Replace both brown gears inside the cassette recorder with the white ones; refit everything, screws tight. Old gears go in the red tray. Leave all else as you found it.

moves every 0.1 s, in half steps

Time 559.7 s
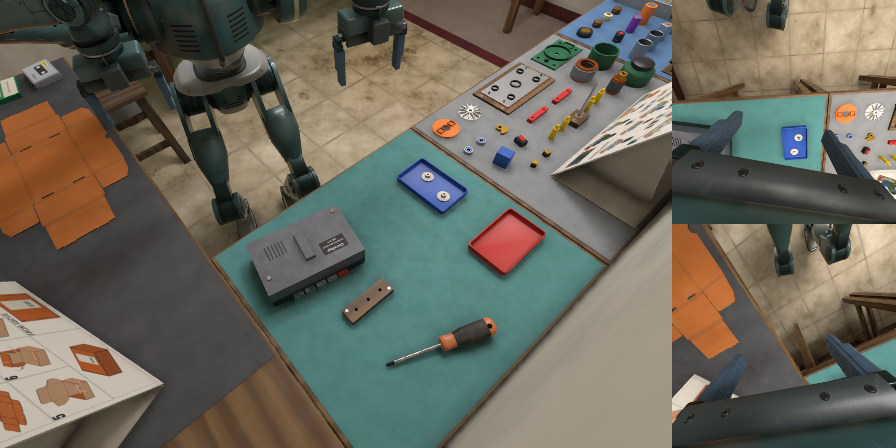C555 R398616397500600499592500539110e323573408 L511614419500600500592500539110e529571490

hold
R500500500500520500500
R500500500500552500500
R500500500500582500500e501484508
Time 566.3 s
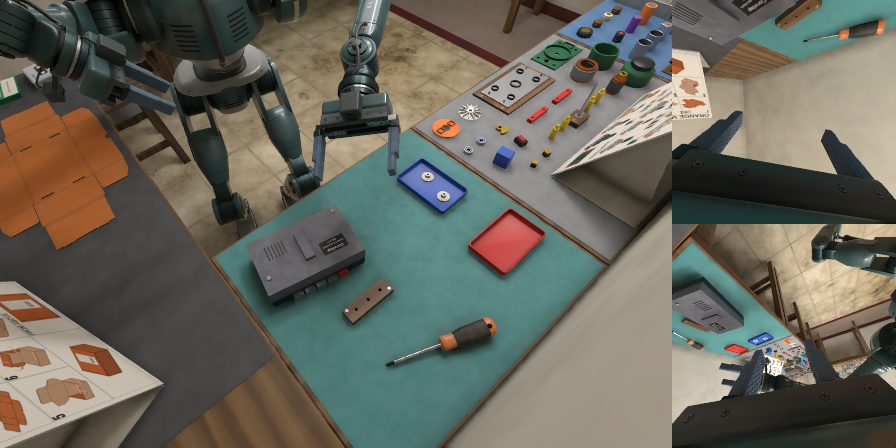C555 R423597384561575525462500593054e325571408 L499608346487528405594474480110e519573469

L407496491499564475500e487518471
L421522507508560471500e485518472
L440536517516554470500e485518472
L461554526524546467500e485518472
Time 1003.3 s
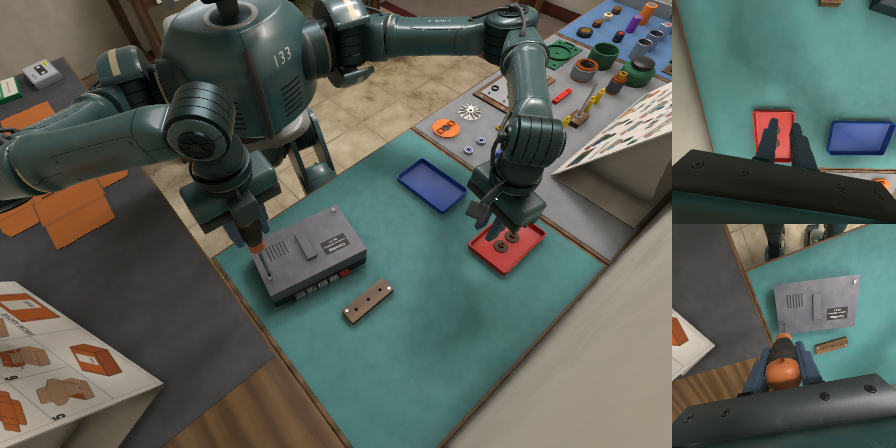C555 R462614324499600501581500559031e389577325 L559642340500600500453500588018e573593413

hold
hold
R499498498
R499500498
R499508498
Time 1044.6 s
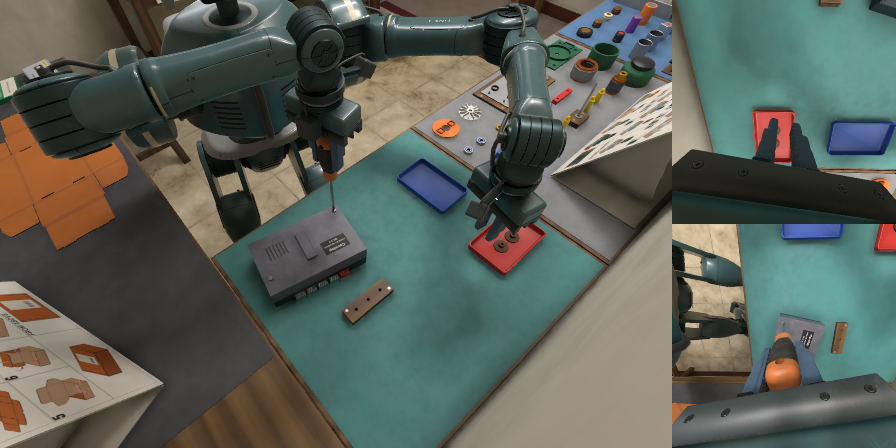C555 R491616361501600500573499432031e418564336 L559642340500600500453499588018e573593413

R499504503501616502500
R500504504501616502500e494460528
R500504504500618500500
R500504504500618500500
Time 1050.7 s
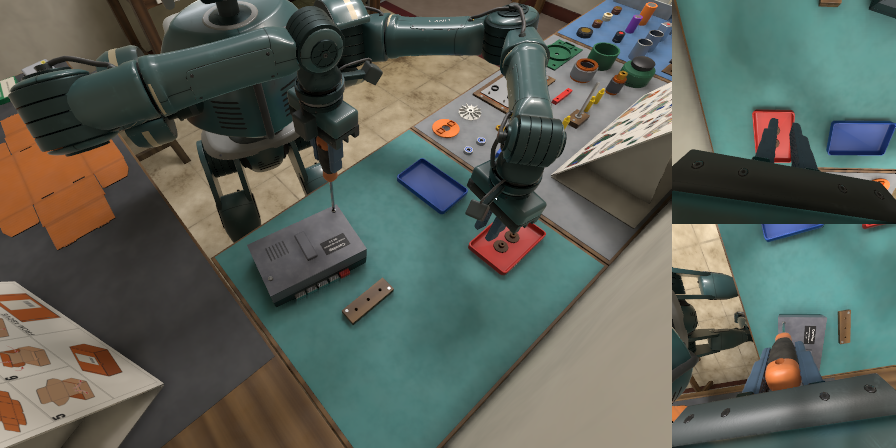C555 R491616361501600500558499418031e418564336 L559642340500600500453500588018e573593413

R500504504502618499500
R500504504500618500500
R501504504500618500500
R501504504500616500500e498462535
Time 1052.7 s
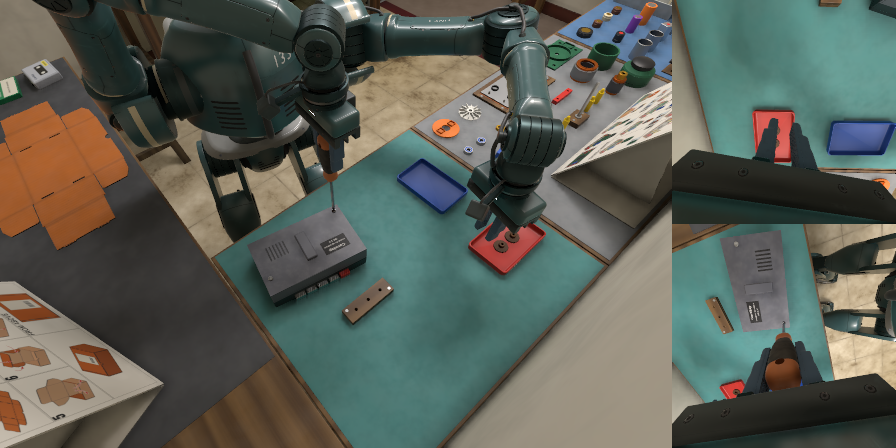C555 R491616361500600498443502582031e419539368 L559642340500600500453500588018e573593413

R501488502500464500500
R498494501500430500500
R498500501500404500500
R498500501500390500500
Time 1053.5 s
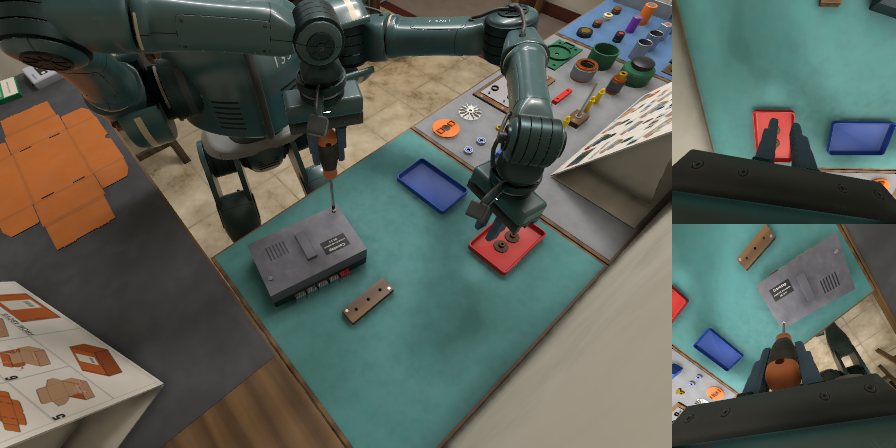C555 R491615362501600497404500471031e416548351 L559642340500600500453500588018e573593413

R498500501500384500500
R499500498500384500500e501534463
R499500498500384500500
R499500498500384500500
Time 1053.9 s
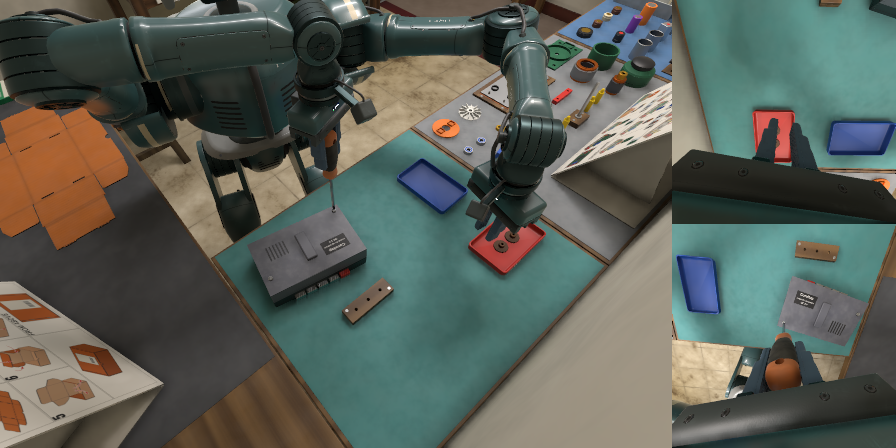C555 R491615362501600498457499410031e417555343 L559642340500600500453500588018e573593413

R499500498500382500500
R501500497500384500500e507536474
R502500499500382500500
R502500499500382500500
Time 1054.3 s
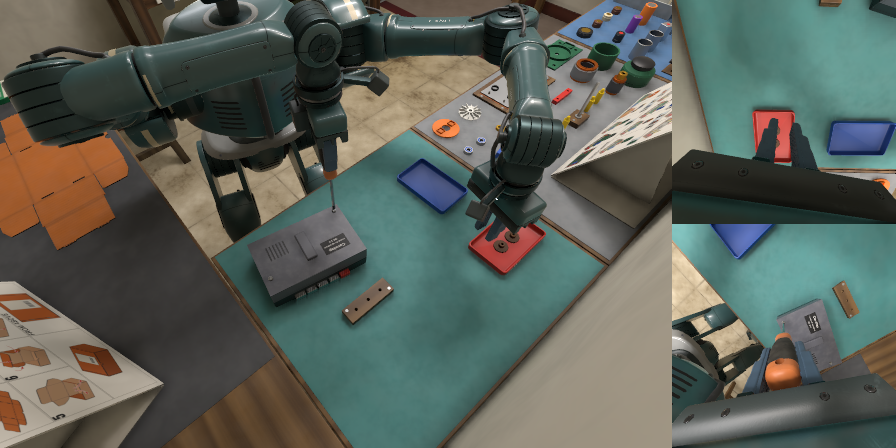C555 R491615361502600499539499408031e418563337 L559642340500600500453499588018e573593413

R502500499501382502500
R502500499501384502500e514530486
R502500499500384500500
R502500499500384500500
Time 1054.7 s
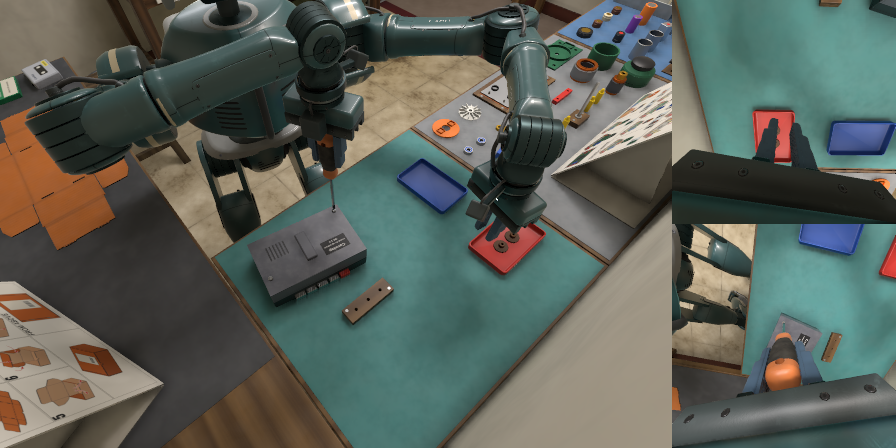C555 R491615361501600500594499467031e421570333 L559642340500600500453500588018e573593413

R503500501500384500500
R503500501500386500500
R503500501500396500500e507512497
R501500502500410500500e501492504
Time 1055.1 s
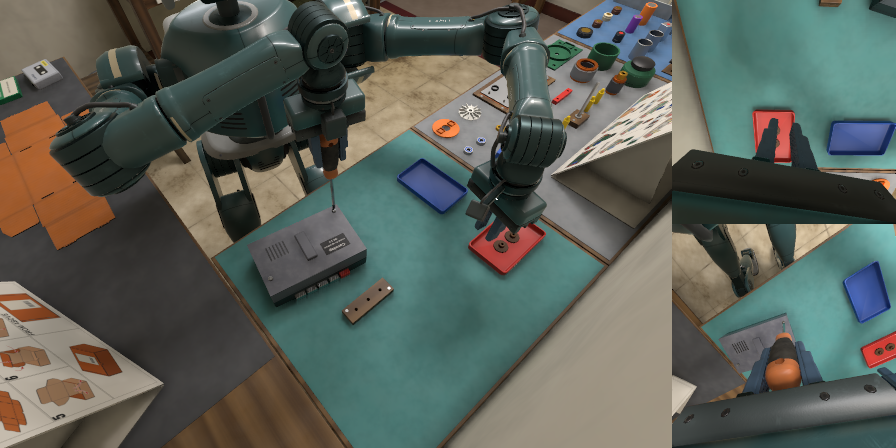C555 R491615362500600501589500545031e424576331 L559642340500600500453499588018e573593413

R501498502500446500500
R500498500500478500500
hold
hold
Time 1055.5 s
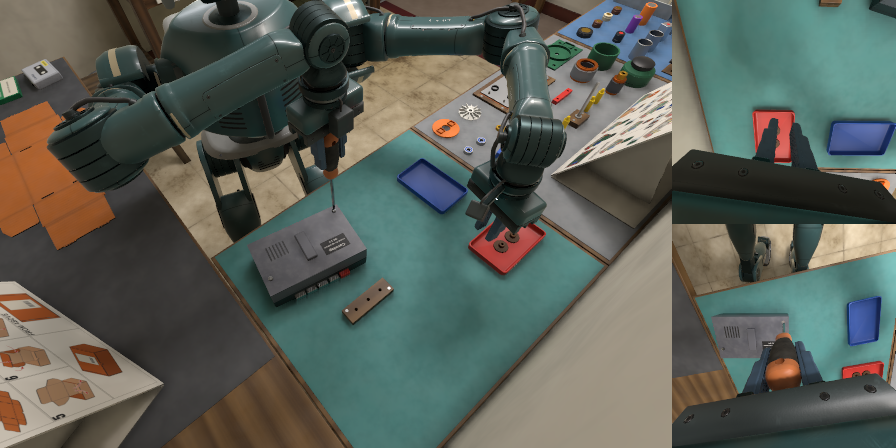C555 R492615362500600500576500565031e423575332 L559642340500600500453499588018e573593413

hold
R497500499
R497508499
R500514500501506502500
R500512500501534502500
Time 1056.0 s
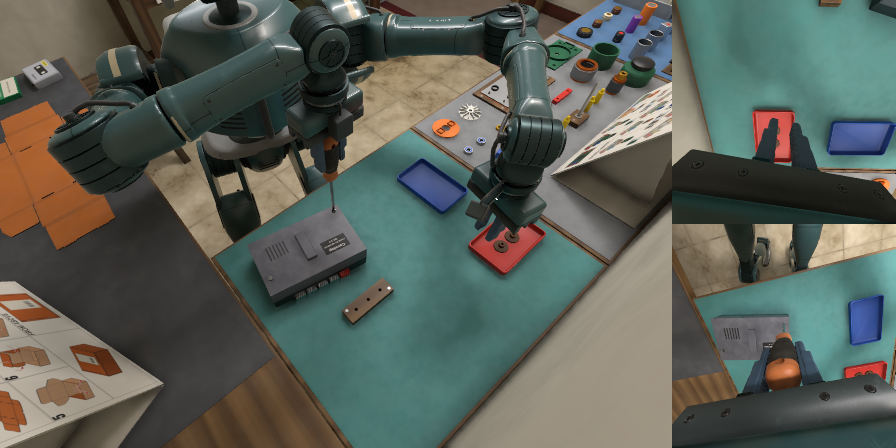C555 R491616361499600501578500562031e423576331 L559642340500600500453499588018e573593413

R500506500500568500500
R498504501500596500500e486472509
R498504501500608500500
R498504501501616502500
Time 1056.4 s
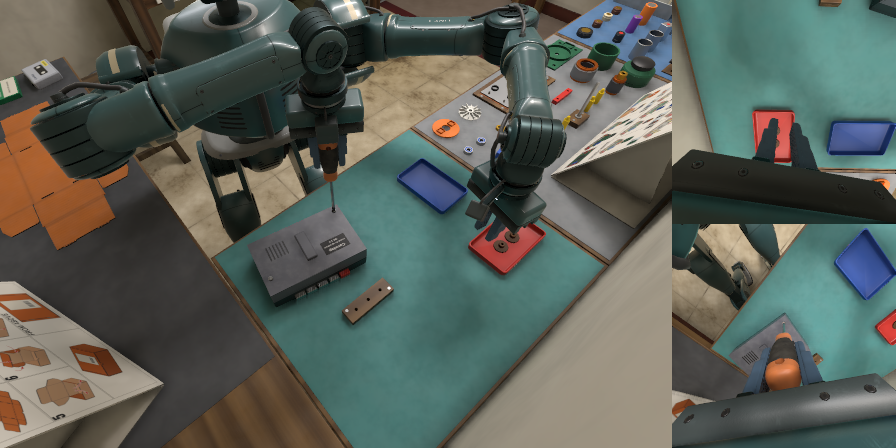C555 R491617361500600500600500499031e421571333 L559642340500600500453499588018e573593413

R498504501501618502500
R498504501501618502500e486464518
R497504503500618500500
R497504503500618500500
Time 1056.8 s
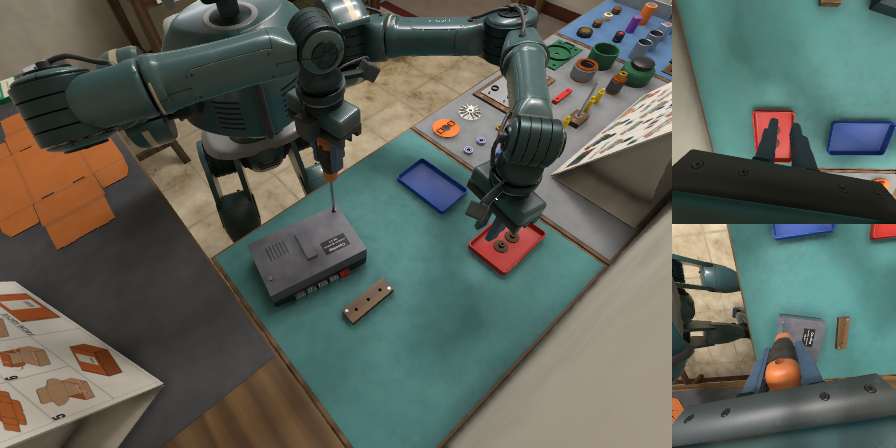C555 R491617361501600500566499424031e418564336 L559642340500600500453499588018e573593413

R499504503500618500500
R499504503503616501500
R500504504501618502500e493460533
R500504504500618500500
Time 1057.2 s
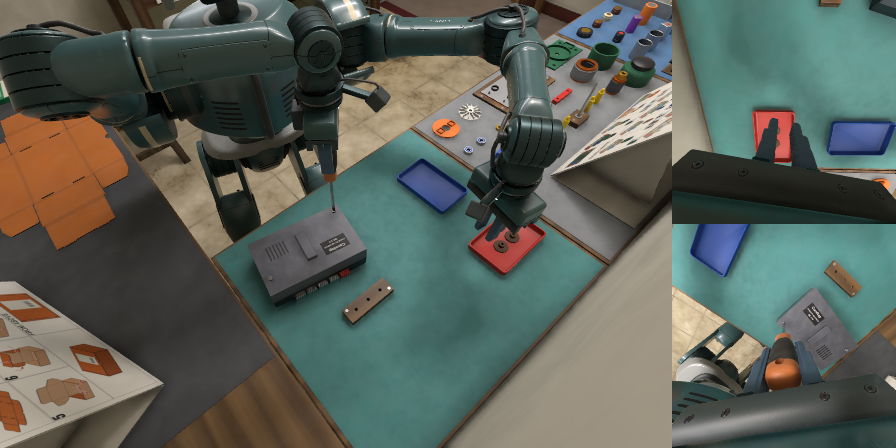C555 R491616361501600499488499401031e417557342 L559642340500600500453499588018e573593413

R501504504500618500500
R501504504500616500500
R503504503500616500500e502462544
R503504501500618500500
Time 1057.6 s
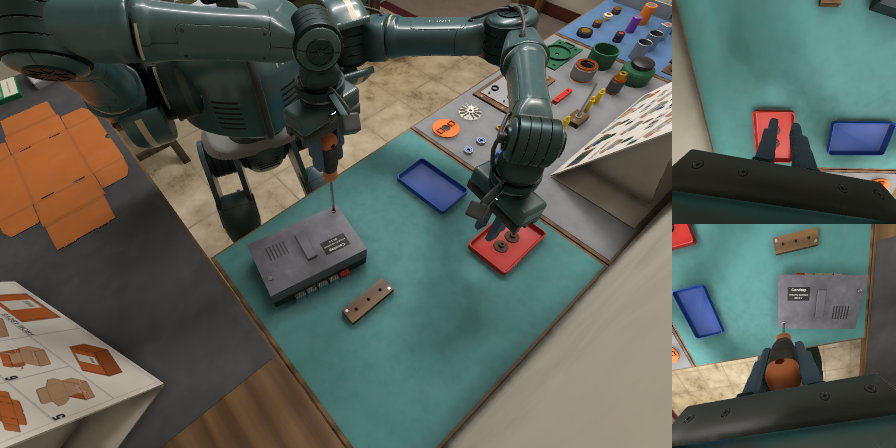C555 R491616362501600498419499442031e416549350 L559642340500600500453500588018e573593413

R503504501502618499500
R503504501500620500500
R503504501500618500500e511468558
R503504501500616500500
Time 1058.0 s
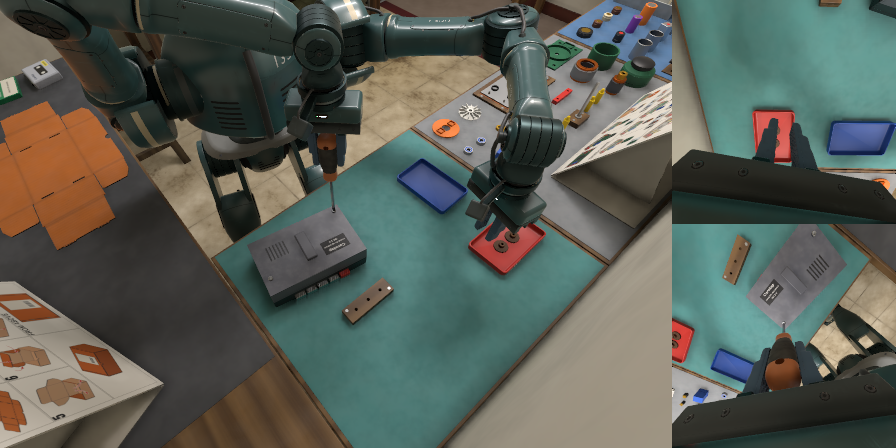C555 R491616361500600498402501522031e418542360 L559642340500600500453500588018e573593413

R502504499500616500500e511482541
R502504499500608500500
R501504497500590500500e506496510
R502504499500554500500
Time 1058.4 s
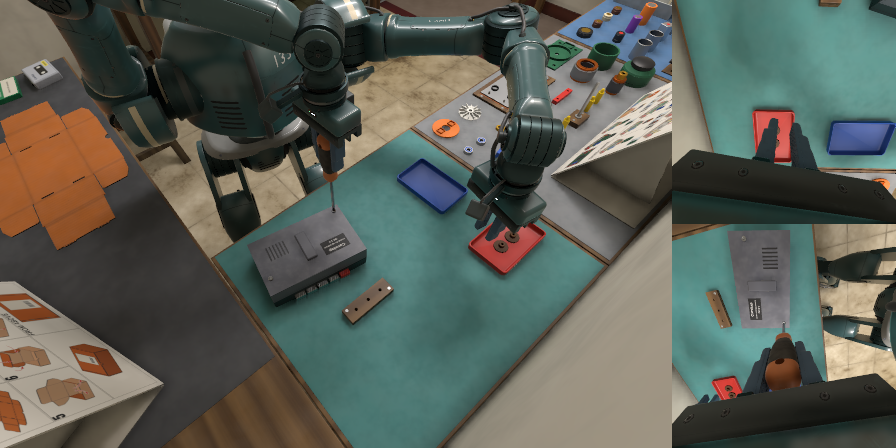C555 R491616361500600498439502579031e419539367 L559642340500600500453500588018e573593413

hold
R502502499500504500500
hold
hold
R500496500
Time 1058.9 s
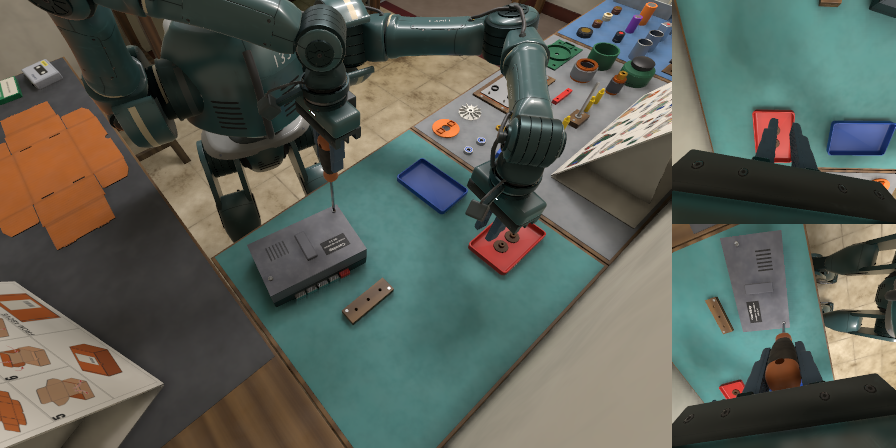C555 R491616361499600498443501582031e420539367 L559642340500600500453499588018e573593413

R500488500500494500500
R499488503500466500500
R499494503500432500500
R498500501500404500500
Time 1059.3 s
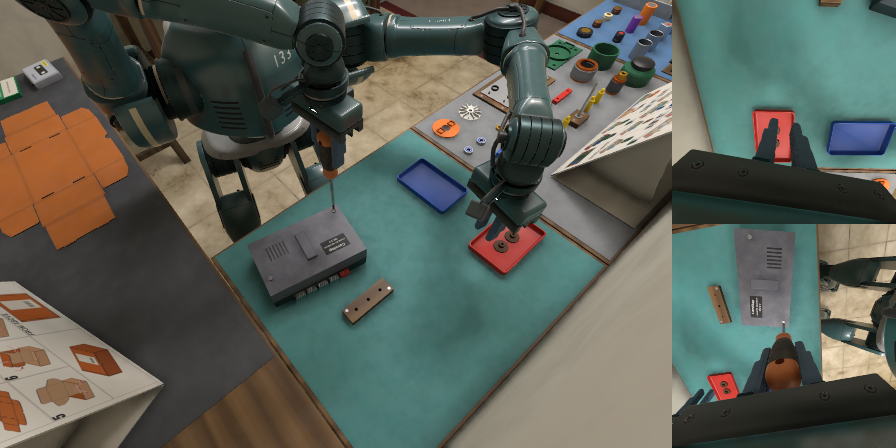C555 R491615362500600498425501566031e418540364 L559642340500600500453500588018e573593413

R498500501500390500500
R498500501500384500500
R497500499500384500500
R497500499500382500500
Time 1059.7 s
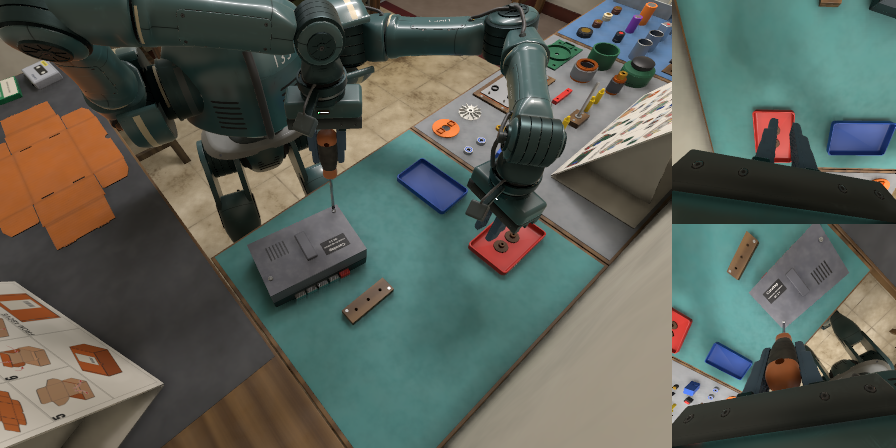C555 R491615362500600497400500491031e417546353 L559642340500600500453500588018e573593413

R497500499502384499500
R499500498502384499500
R499500498500384500500
R499500498500382500500e501534470
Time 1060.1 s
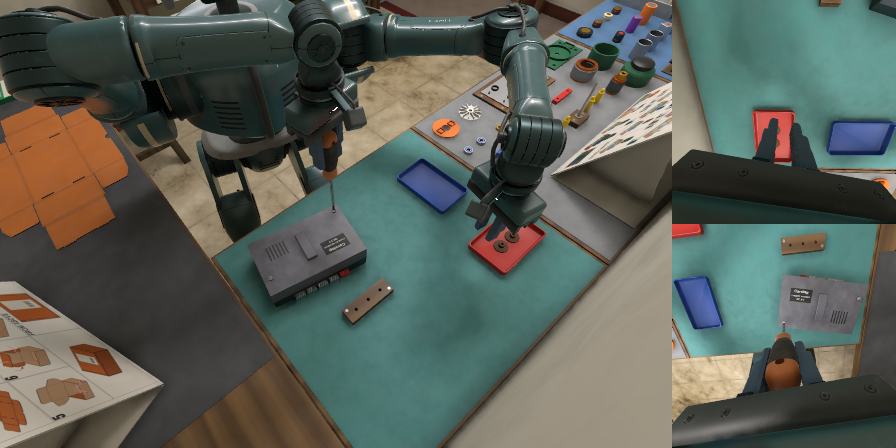C555 R491615362501600498440499420031e417555343 L559642340500600500453500588018e573593413

R499500498500384500500
R499498498500384500500
R502498499500384500500
R502500499502382499500
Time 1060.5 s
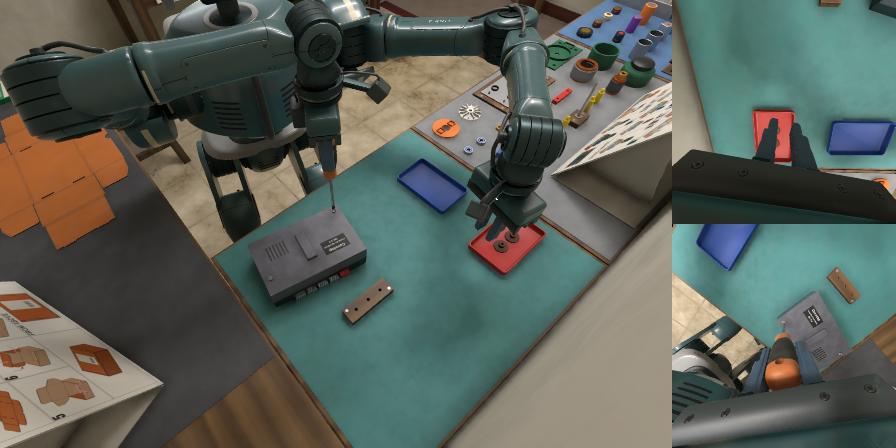C555 R491615361501600499519499402031e418562337 L559642340500600500453500588018e573593413

R502502499502384499500e509534479
R501500497500384500500
R502498499500384500500
R503500501500384500500
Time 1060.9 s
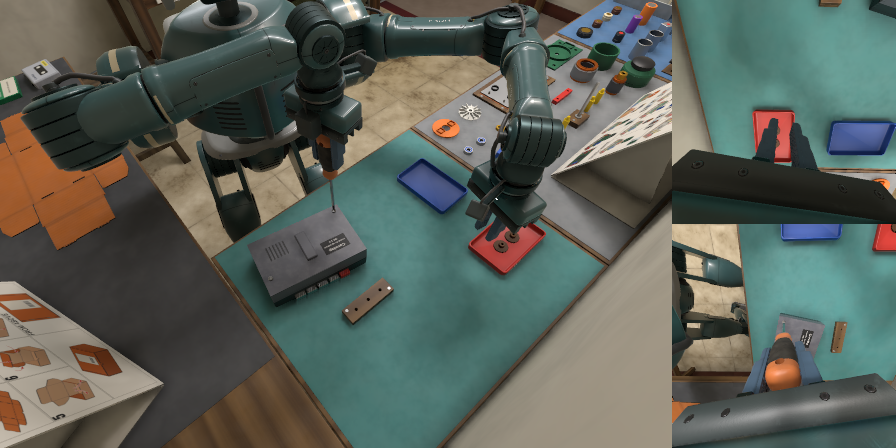C555 R491615361501600501585500448031e420570333 L559642340500600500453500588018e573593413

R502502499500382500500
R502500499500384500500e514526491
R503500501500384500500
R503500503500394500500e506504500
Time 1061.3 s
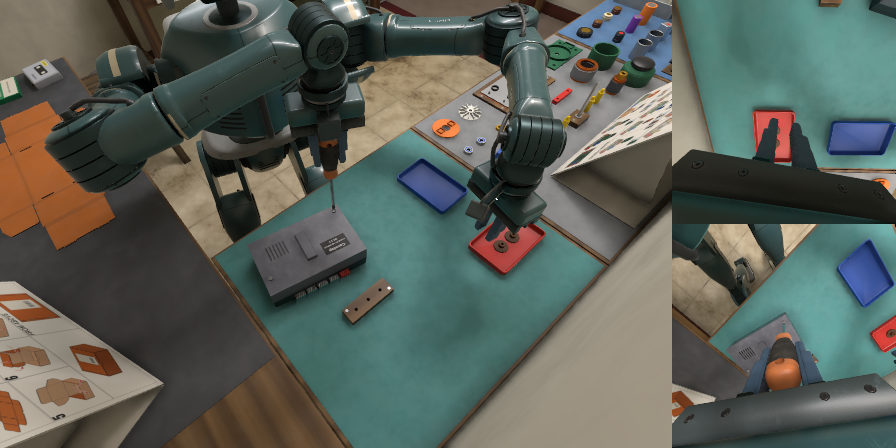C555 R491615361500600501596500528031e423576331 L559642340500600500453500588018e573593413

R501500502500410500500e501496504
R500498500500448500500
R500498500500480500500
hold
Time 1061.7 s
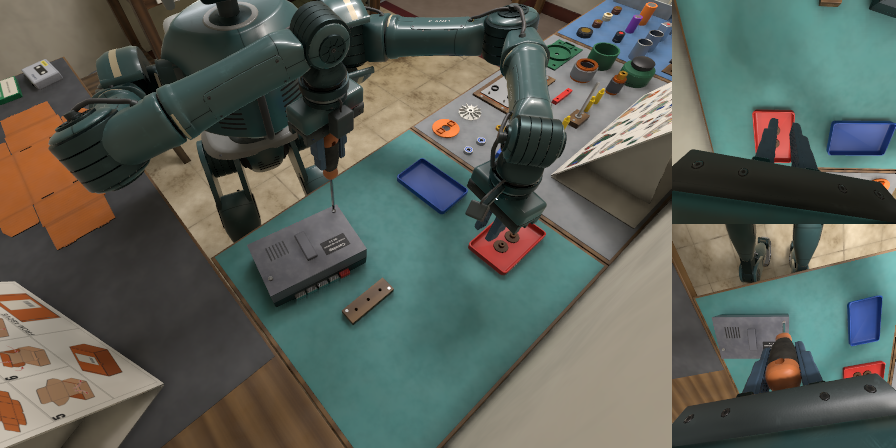C555 R492615362499600500576500565031e424576332 L559642340500600500453499588018e573593413

hold
R500508500
R497516499500506500500
R497514499501534502500
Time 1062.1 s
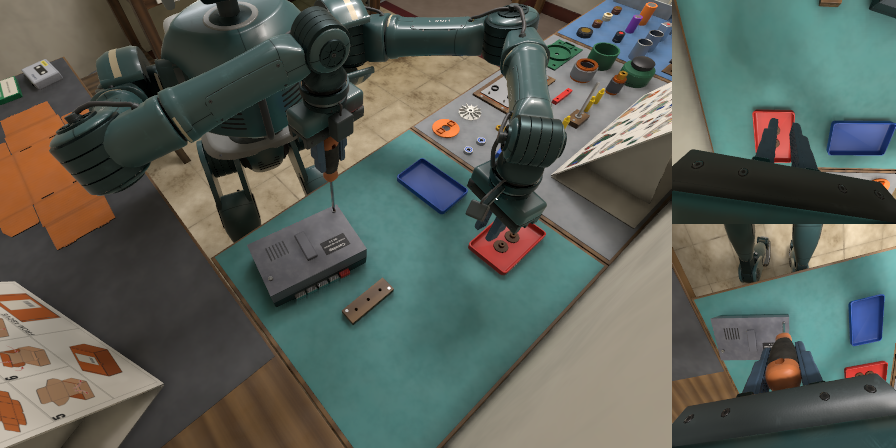C555 R491617362499600500578500562031e424576331 L559642340500600500453499588018e573593413

R497504499501568502500
R498504501501596502500
R498504501500610500500e485468510
R496504501501616502500
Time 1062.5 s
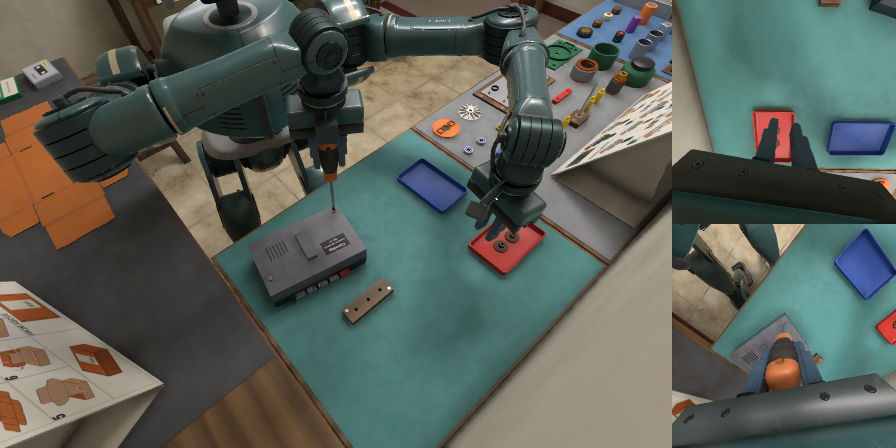C555 R491617361500600501600500499031e421572332 L559642340500600500453500588018e573593413

R498504501501618502500
R499504503501616502500
R497504503501616502500e488464520
R497504503500616500500
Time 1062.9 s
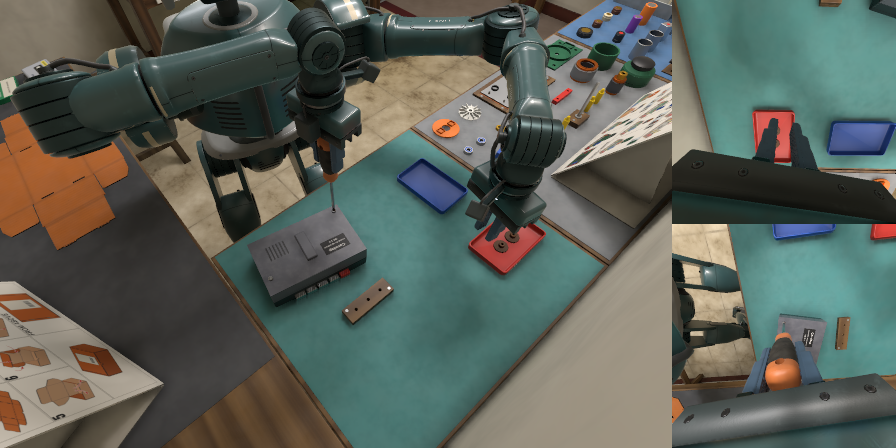C555 R491617361501600500566499425031e419565336 L559642340500600500453499588018e573593413

R497504503500618500500
R500504504501618502500
R501504504503618501500e495460532
R501504504503618501500
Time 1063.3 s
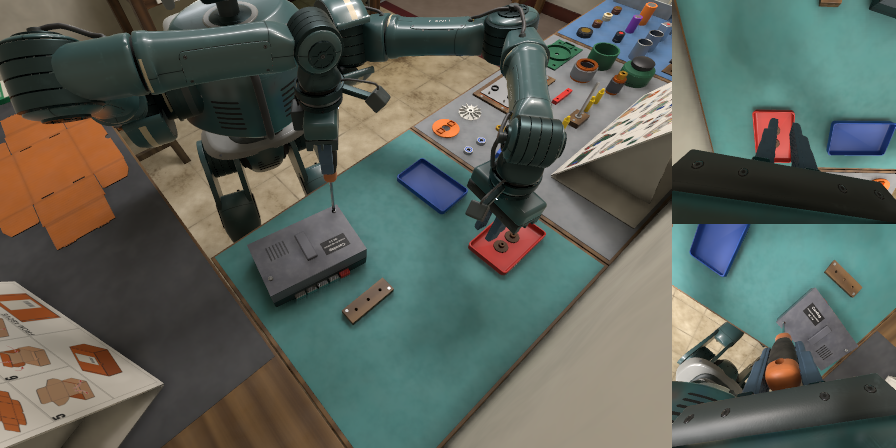C555 R491617361501600499488500401031e417557341 L559642340500600500453499588018e573593413

R501504504500618500500
R501504504500618500500
R501504504500618500500
R503504503500618500500e503462548
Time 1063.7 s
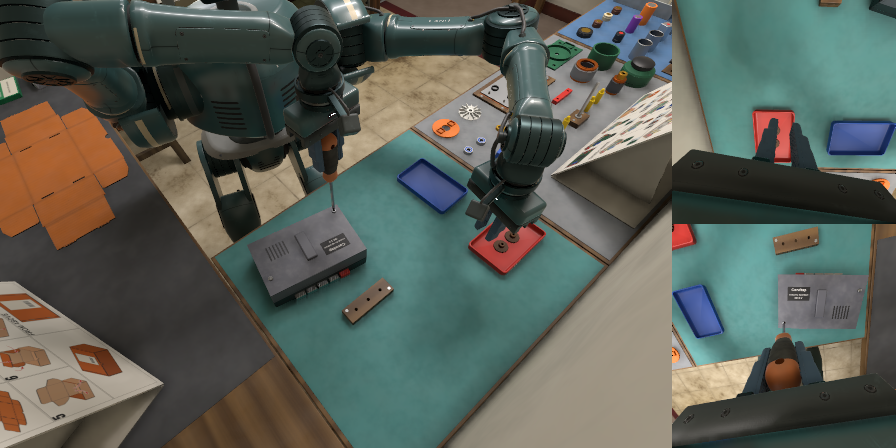C555 R491617362501600498418500442031e416550349 L559642340500600500453499588018e573593413

R503504503500618500500
R503504501500616500500
R503504501500618500500
R503504501500618500500
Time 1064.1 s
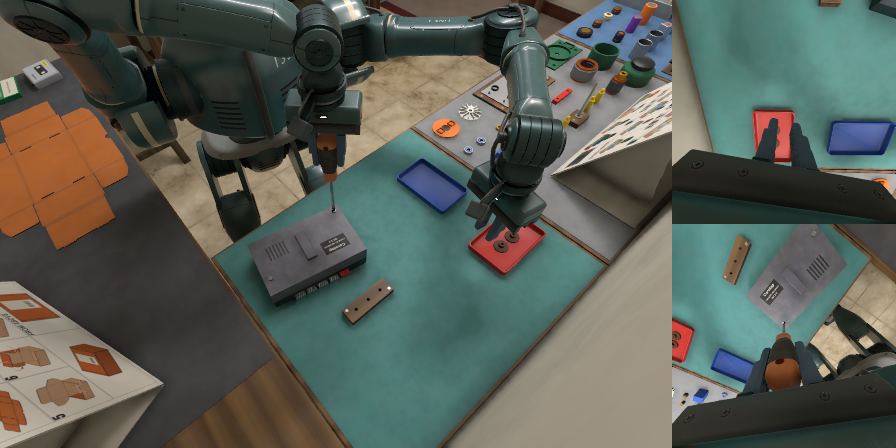C555 R491617362500600498403501523031e417543359 L559642340500600500453499588018e573593413

R504504499500616500500
R504504499500604500500e510486532
R502504499500588500500
R502504499500554500500
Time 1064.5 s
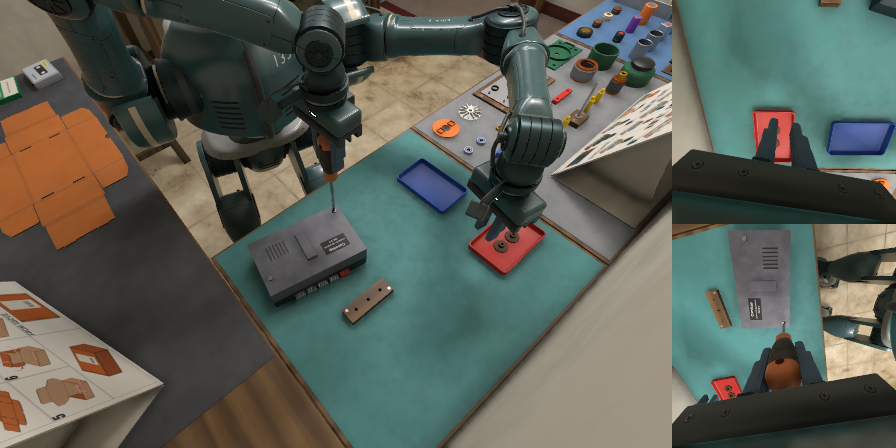C555 R491616361500600498439502579031e419539367 L559642340500600500453500588018e573593413

R500504500500522500500
hold
hold
R500496500
R501488502501494502500
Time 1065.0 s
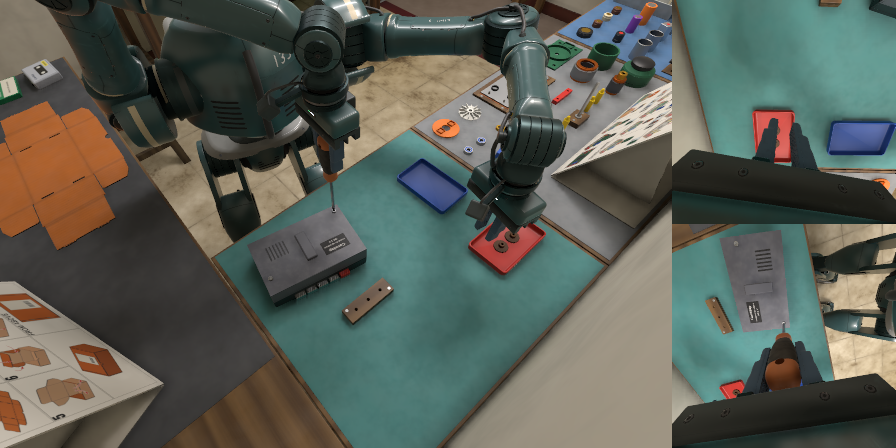C555 R491616361500600498443502582031e419539368 L559642340500600500453499588018e573593413

R501488502501464502500
R499494503500430500500
R498500501499406498500
R497500499500390500500
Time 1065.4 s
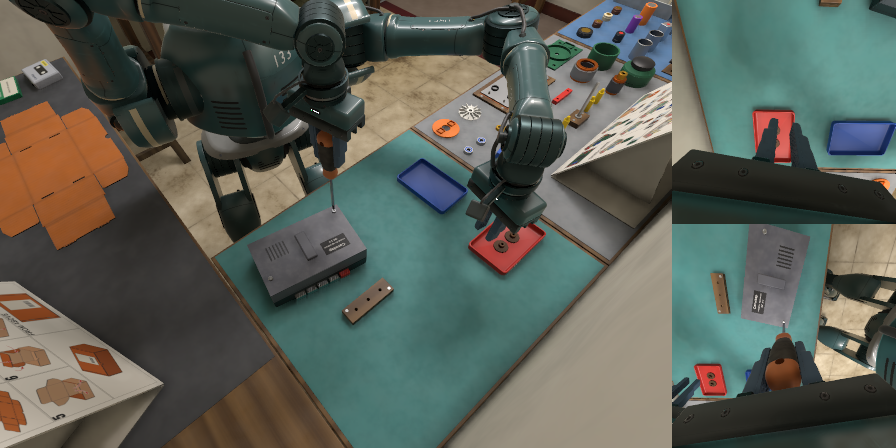C555 R491615362500600498414501551031e418541362 L559642340500600500453499588018e573593413

R497500499500384500500
R498500501502384499500
R498500501502386499500
R497500499500384500500e495532459
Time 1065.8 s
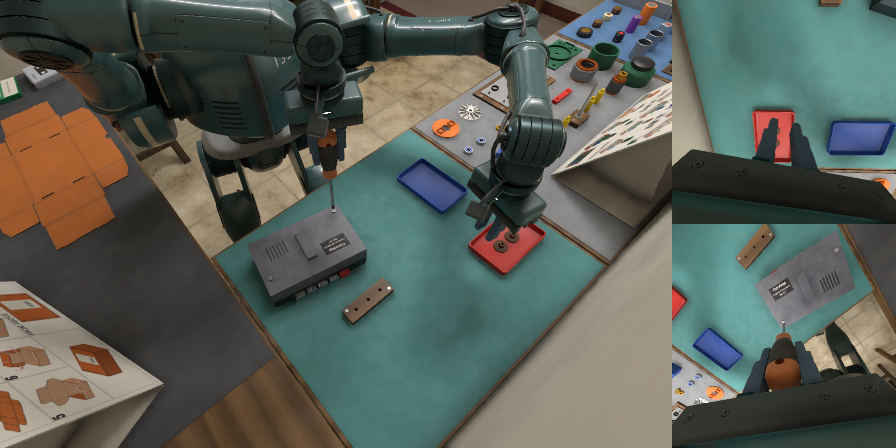C555 R491615362500600498404500471031e417548351 L559642340500600500453500588018e573593413

R499500498499382498500
R499500498500384500500
R499500498502382499500
R499500498502384499500e502536467
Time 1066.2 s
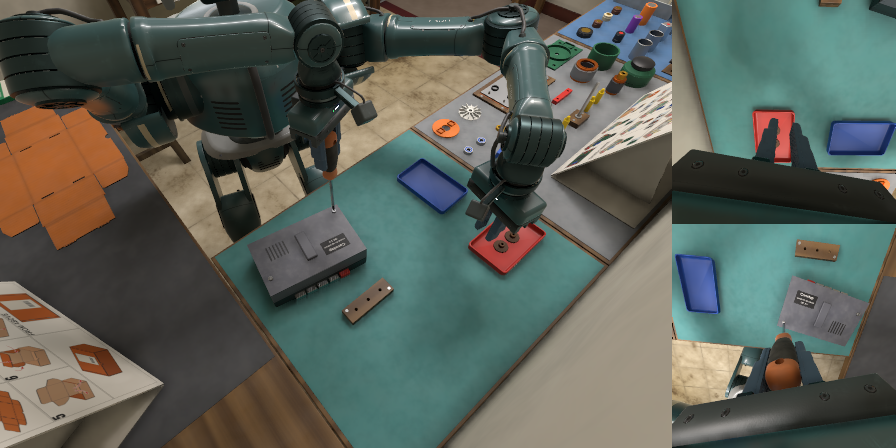C555 R491615362501600499457499410031e417555343 L559642340500600500453500588018e573593413

R499498498500382500500
R500498500499384498500
R502500499500382500500
R501502497500384500500e510534477
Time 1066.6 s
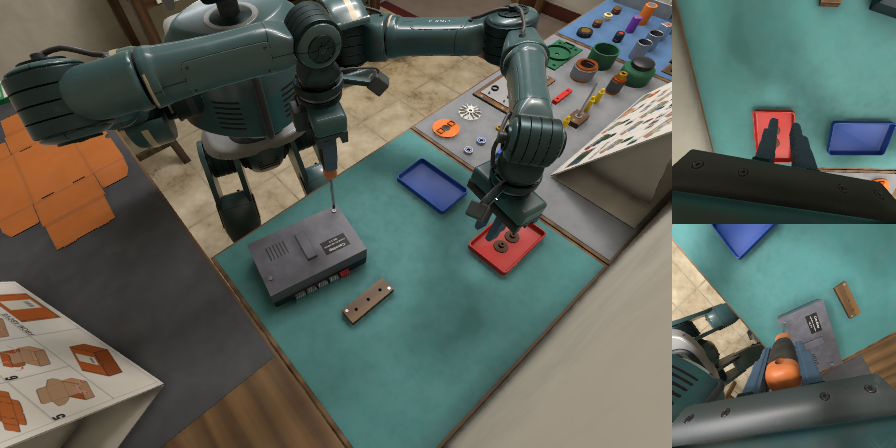C555 R491615362501600500539499408031e418563337 L559642340500600500453500588018e573593413

R502500499500382500500
R502500499502384499500
R502500499502384499500
R504500499500382500500e513530489
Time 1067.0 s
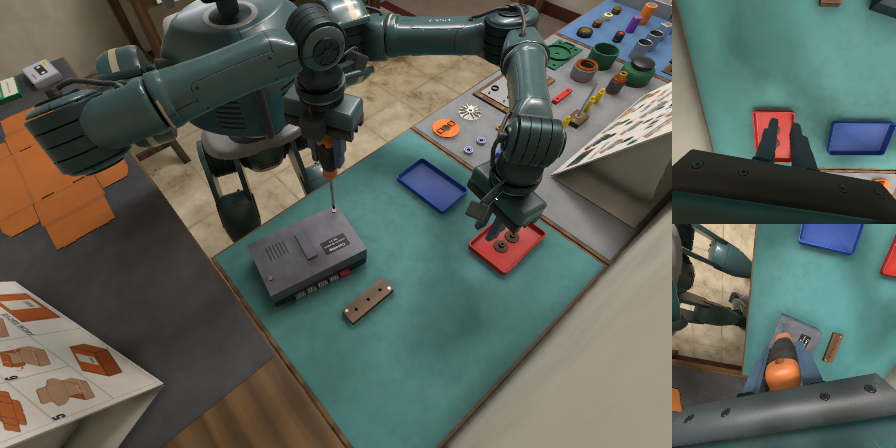C555 R491615361501600501594500467031e421571333 L559642340500600500453500588018e573593413

R503500501500382500500
R503498501500386500500
R503500501500396500500
R501500502500410500500e501498502
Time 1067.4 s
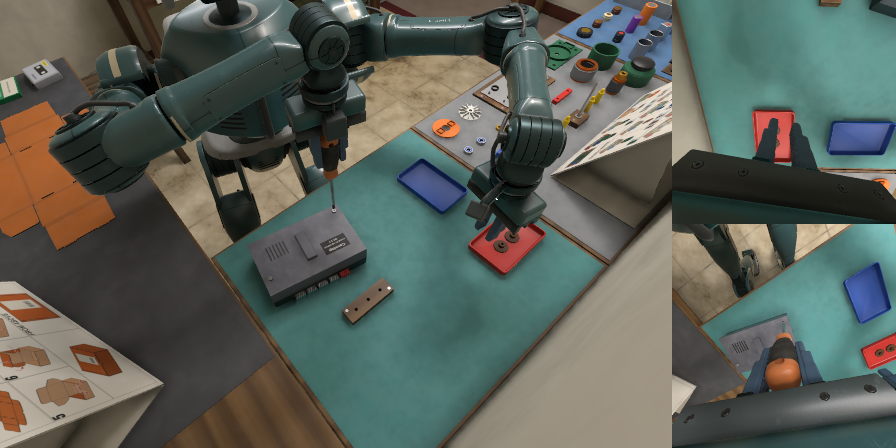C555 R491615362499600501589500546031e424577331 L559642340500600500453499588018e573593413

R501500502500446500500
hold
hold
hold
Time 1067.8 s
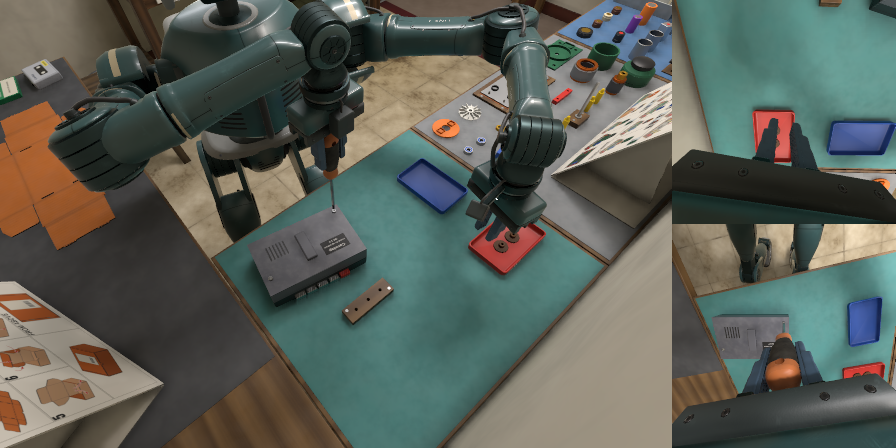C555 R492615362499600501576500565031e424575332 L559642340500600500453500588018e573593413

hold
R497502499
R497512499
R499522498500504500500
R500518500500524500500e496496500
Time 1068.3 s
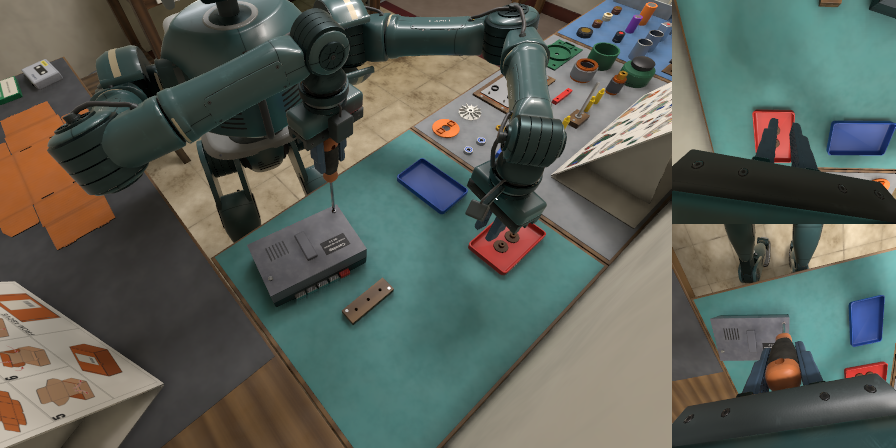C555 R491617362499600501578500563032e423576331 L559642340500600500453500588018e573593413

R500512500500550500500e493488503
R498512501501578502500e490482506
R497512499501600502500
R498512501501612502500
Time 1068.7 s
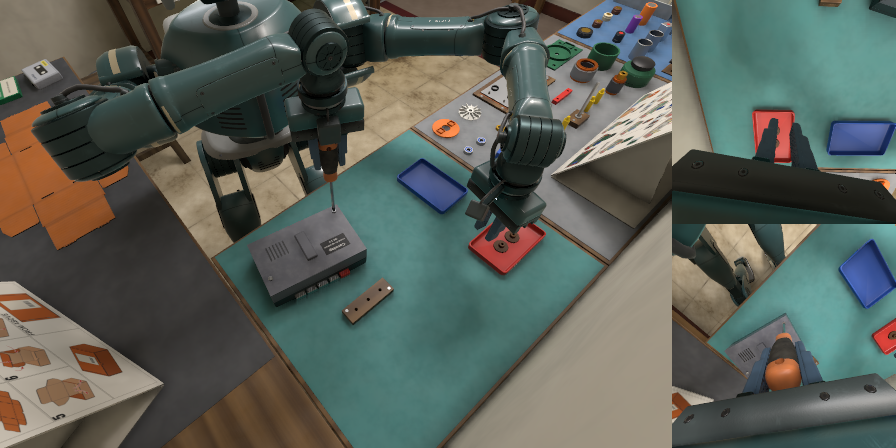C555 R491617361500600501600500509031e421572333 L559642340500600500453500588018e573593413

R498512501501614502500
R498512501501614502500
R498512501501614502500e487468516
R499512503501614502500e488464520
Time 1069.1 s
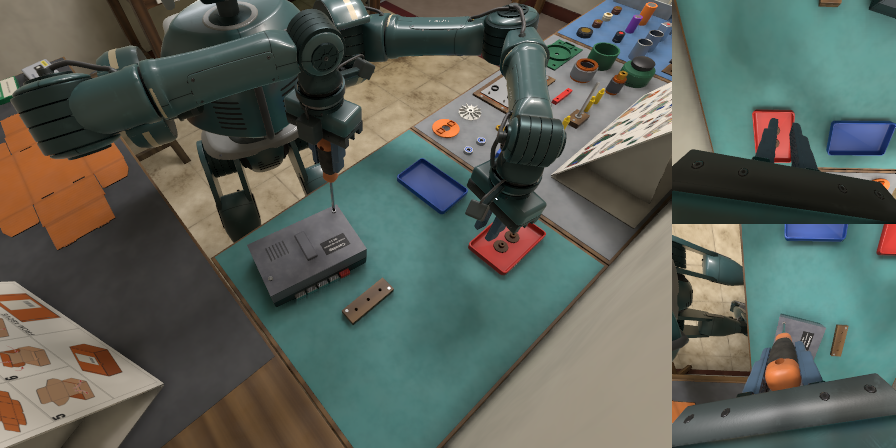C555 R491617361501600501576500435031e419565335 L559642340500600500453500588018e573593413

R499512503501614502500e491464521
R499512503501616502500e491466523
R499512503501614502500e493466526
R500512504501614502500e496466529
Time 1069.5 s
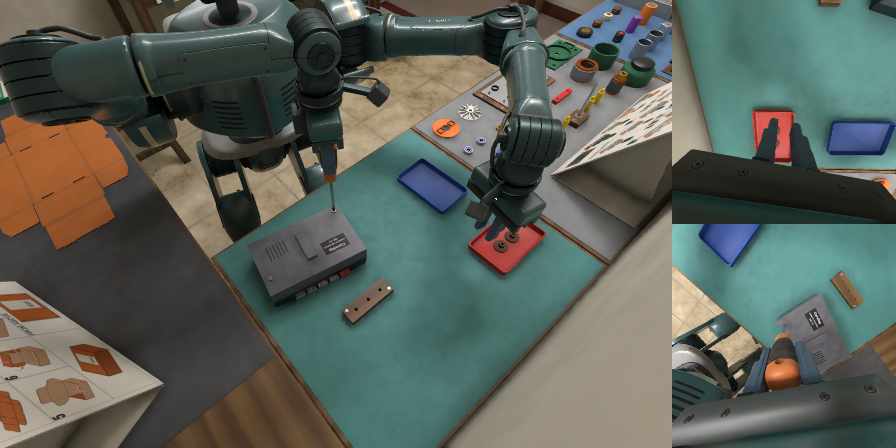C555 R491617361502600500505500400031e417558341 L559642340500600500453500588018e573593413

R500512504501614502500e498466533
R500512504501614502500e500466534
R501512504503614501500e502466538
R501512504503614501500
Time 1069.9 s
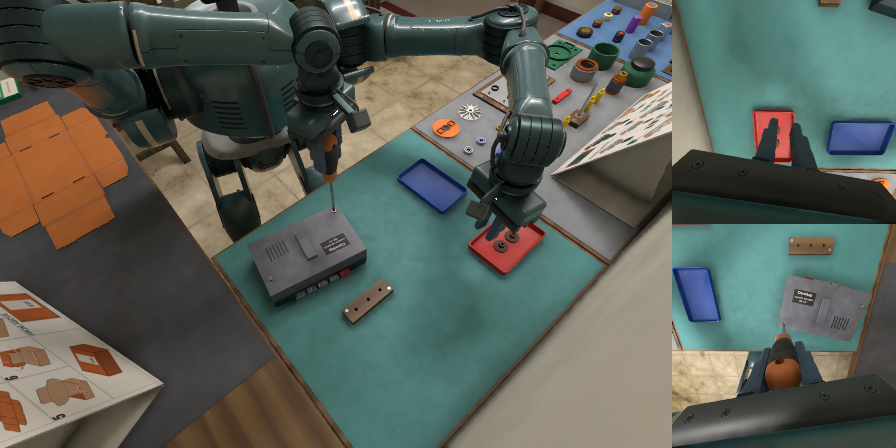C555 R491617361502600498431500428031e416550348 L559642340500600500453500588018e573593413

R501512504503612501500
R501512504501594502500
R503512501503572501500
R501512502502542499500
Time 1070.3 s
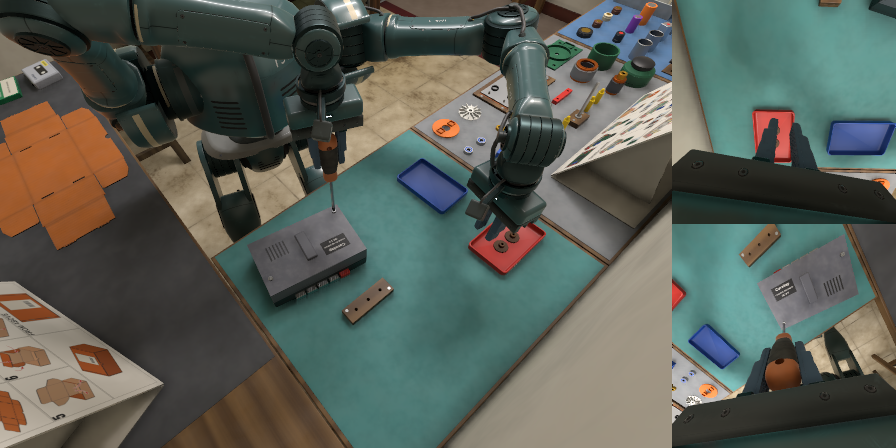C555 R491617361501600498402500478031e417545356 L559642340500600500453500588018e573593413

R501512502502518499500
hold
hold
R501512502502524499500
